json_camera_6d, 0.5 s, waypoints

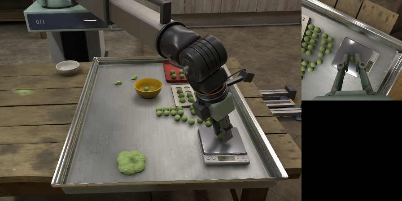R 175 76 718, 33 70 64, 48 46 -75, 17. Camera 494, -2 -85 -53
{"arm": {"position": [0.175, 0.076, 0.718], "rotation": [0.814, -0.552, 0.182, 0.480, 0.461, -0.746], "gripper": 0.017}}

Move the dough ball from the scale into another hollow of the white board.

{"arm": {"position": [0.172, 0.056, 0.721], "rotation": [0.815, -0.550, 0.183, 0.478, 0.458, -0.749], "gripper": 0.014}}
